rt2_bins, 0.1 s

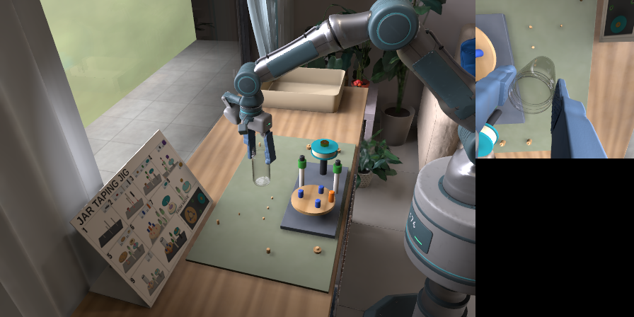R 640 -166 177, 1 -1 -100, 76 -65 2, 55. Base. Camera 677 841 856, 1 -82 -57, -100 4 -8

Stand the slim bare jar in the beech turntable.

0 115 138 134 128 128 128 129 128 128 128
